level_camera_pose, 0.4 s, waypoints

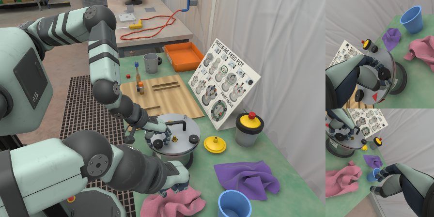R 4 460 268, 0 100 0, 84 0 55, 22, tips 13 22 105, 20 56 105, 5 56 105, -8 34 56. L -33 554 494, 0 100 2, -96 1 -28, 38, tips 12 -14 105, 20 -65 105, 5 -65 105, -8 -34 55. Camera 719, -2 63 77, 100 3 0
R501615317500600500584500555022t500500500i500500500m500500500r500500500 L492639373500600502404501472038t500500500i500500500m500500500r500500500

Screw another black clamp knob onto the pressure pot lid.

Rm500499500 L492638373500600502404501472027t500495500i500505500m500506500
